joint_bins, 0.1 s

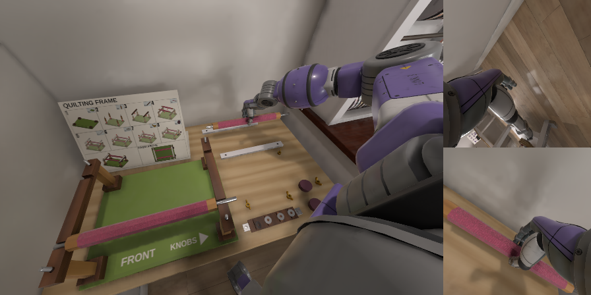R joints 115 79 -121 88 53 -33 61, 499 -519 856, 1 0 -100, 90 -43 1, 26, tips 15 24 124, 23 65 125, 6 65 125, -10 42 56. L joints 15 27 -95 33 96 -33 75, -195 246 483, -65 -65 -40, 31 -70 64, 96, tips 15 12 123, 21 -106 124, 4 -106 125, -13 -107 122. Torso joints 444. Base. Head -40 50. Camera 140 -50 1324, 49 -42 -76, -64 -76 0

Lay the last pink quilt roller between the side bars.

132 131 133 141 125 114 132 30 128 128 128 128 128 128 128 128 128 128 128 128 128 128 128 128 128 128 128 255 128 128 128 128 128 128 128 128 128 128 128 128 128 128 128 128 128 128
